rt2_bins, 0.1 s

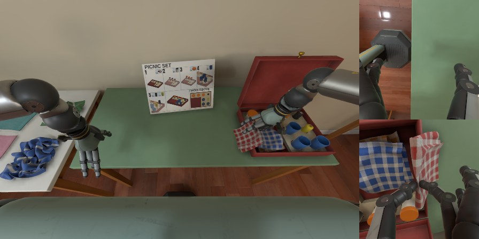R 469 -401 106, 1 14 -99, 1 99 14, 0, tips 0 -11 145, 23 77 145, 0 7 147, -23 78 145. L 337 322 153, -1 0 -100, 100 0 -1, 126, tips 0 76 144, 23 -103 129, 0 -74 146, -23 -103 129. Base. Head 0 54. Camera 127 0 669, 58 0 -81, 0 -100 0

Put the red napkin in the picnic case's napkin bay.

0 128 122 127 130 128 128 255 128 128 128 128 128 128 128 128 128 128 128 128 128 128 128 128 128 128 0 128 128 128 128 128 128 128 128 128 128 128 128 128 128 128 128 128
